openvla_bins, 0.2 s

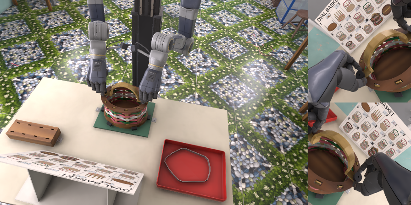R -215 -52 882, -7 64 77, 0 77 -64, 11, tips 15 29 124, 15 66 125, 6 43 74, -10 40 66, -21 39 59. L -37 -19 871, -8 63 78, 34 -71 61, 10, tips 16 -30 125, 15 -66 126, 6 -44 74, -10 -41 66, -21 -39 60. Base. Camera 813, 7 -63 -77

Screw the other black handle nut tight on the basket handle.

128 128 128 128 138 140 0 128 136 125 129 121 126 128 128 127 128 128 127 128 128 127 128 128 128 127 138 140 0 130 121 125 130 135 125 128 128 126 128 128 126 128 128 126 128 128 128
